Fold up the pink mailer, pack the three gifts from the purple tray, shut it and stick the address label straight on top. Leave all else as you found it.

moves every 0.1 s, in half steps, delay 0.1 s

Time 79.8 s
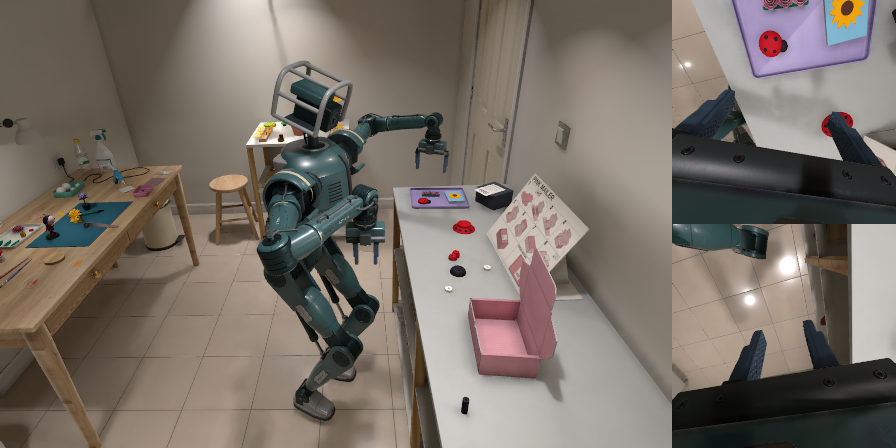C529 R517683519500600500600499493045e460641471 L597684694500600500589500454110e531642727

B496516494
B496513495
B497510496
B498507497
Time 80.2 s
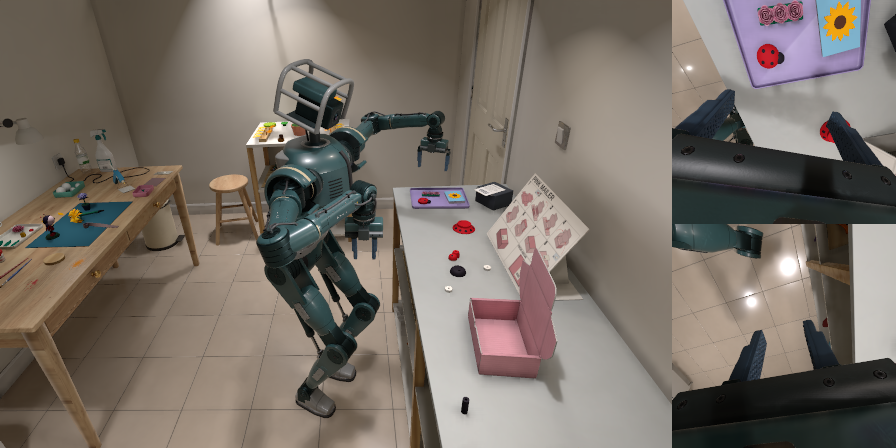C529 R517684526500600500600500491045e459641479 L600684699500600500588500452110e535642733

hold
hold
hold
hold
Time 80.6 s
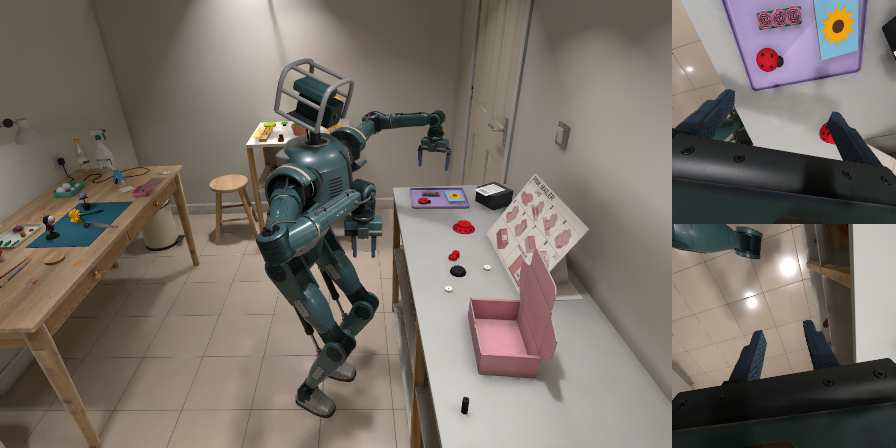C529 R516684527500600500600499490045e458641481 L601684700500600500588500452110e535642734

hold
L503518520500526500460
L507536538500554500460
L509546548500564500460
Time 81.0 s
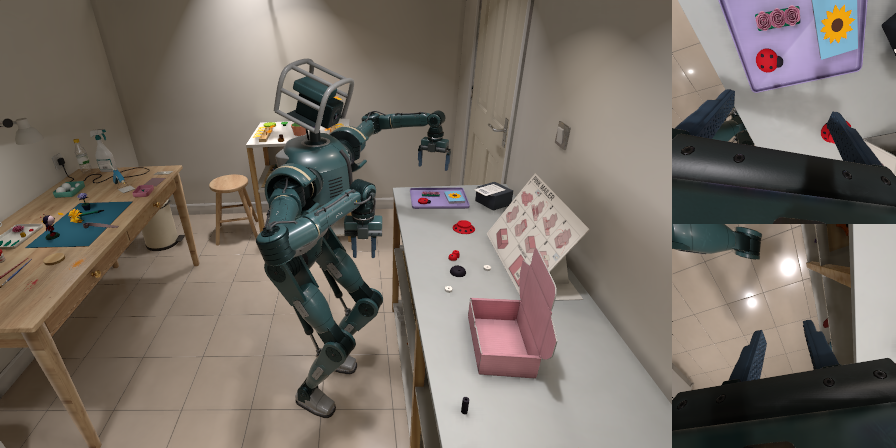C529 R516684527501600500600499491045e458641481 L601685701500600500584500445106e535642734

L509546548499564499460
L509544548499564499460
L509542548500564500464
L509544548500566500500
